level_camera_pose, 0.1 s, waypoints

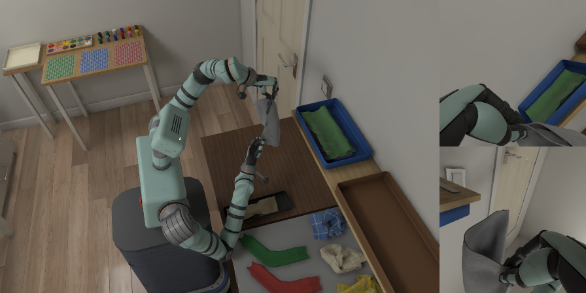R 73 1092 936, 49 -87 6, -14 -1 99, 0, tips 12 34 105, 18 40 105, 3 39 106. L 109 893 969, 26 96 6, -94 26 -21, 0, tips 13 -31 105, 18 -41 105, 7 -40 106. Base. Camera 2262, -7 76 64, 100 9 0
R518773484549413506486499599000t500500500i500500500m500500500 L527723492526596506406526479000t500500500i500500500m500500500 B500500500

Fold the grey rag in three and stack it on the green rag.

Rt503525489i497485492m502492495 L527723492526596507406527479001t502475489i498516492m498509495
